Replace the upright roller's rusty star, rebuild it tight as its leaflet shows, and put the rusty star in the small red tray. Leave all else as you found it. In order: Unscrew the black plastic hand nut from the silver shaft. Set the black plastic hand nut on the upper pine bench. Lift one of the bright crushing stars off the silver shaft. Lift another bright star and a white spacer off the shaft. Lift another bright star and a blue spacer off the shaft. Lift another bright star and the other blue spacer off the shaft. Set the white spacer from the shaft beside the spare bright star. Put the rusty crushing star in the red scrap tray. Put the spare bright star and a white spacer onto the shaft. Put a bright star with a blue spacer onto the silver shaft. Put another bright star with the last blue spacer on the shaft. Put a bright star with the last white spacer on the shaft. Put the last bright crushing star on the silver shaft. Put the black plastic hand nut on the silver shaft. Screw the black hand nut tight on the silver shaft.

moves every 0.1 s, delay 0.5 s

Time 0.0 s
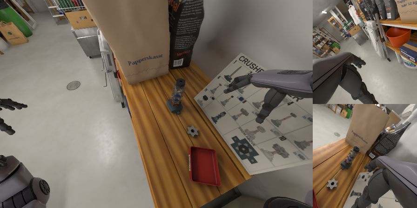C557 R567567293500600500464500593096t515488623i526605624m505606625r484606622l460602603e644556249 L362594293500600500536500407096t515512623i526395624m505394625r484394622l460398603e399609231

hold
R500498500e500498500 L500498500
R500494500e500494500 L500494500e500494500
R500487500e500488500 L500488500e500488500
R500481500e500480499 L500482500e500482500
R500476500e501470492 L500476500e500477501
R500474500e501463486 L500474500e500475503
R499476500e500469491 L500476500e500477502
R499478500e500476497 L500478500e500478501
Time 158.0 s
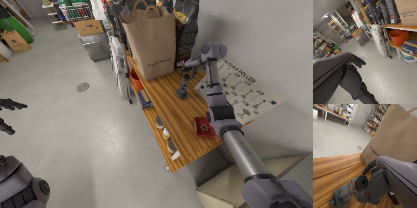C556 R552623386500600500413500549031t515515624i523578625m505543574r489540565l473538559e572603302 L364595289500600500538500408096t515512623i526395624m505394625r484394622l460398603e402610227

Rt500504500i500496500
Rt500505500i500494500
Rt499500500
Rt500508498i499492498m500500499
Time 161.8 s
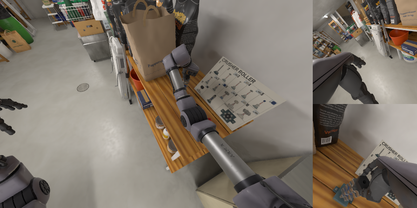C556 R552623385500600501588500547015t508526623i522568625m505544563r488543556l472540551e542605298 L364594289500600500538500408096t515512623i526395624m505394625r484394622l460398603e402610227

R502500497
Rt500499500i500499500
hold
Rt500495500i500502500m500500501
Rt504491500i501507499m500499505r500498504l500499504
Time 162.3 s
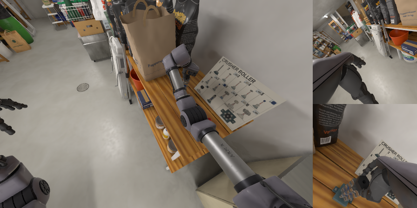C556 R553622384500600500589500546018t507524623i523571626m505544563r488543556l472540551e542605298 L364594289500600500538500408096t515512623i526395624m505394625r484394622l460398603e402610227

Rt506491500i501511499m500498507r500497507
Rt506494501i501508500m500499507l500499504
Ri500502501m500500506r500499505l500499504
Rt502500501i500497501r500500503l500499504
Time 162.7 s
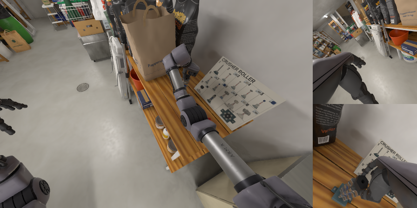C556 R553622384500600500590500545021t507523623i523573626m505544563r488543556l472540551e542605298 L364595289500600500538500408096t515512623i526395624m505394625r484394622l460398603e402610227

Ri500496500r500500503l500499503
Rl500499502
hold
hold
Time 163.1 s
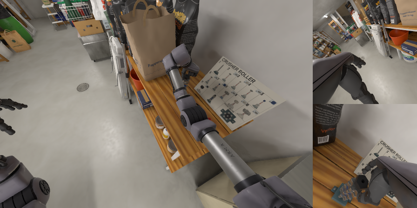C556 R553622384500600500590500544034t514514624i524583626m505543572r489540563l473539556e542605298 L364595289500600500538500408096t515512623i526395624m505394625r484394622l460398603e402610227

R500492500t500496500i500504500
R501485499t500493500i500507500
R505484496502497502500t500490500i501510500
R511489491503494503500t500489500i501511500
R518495484504490504500t500488500i501511500
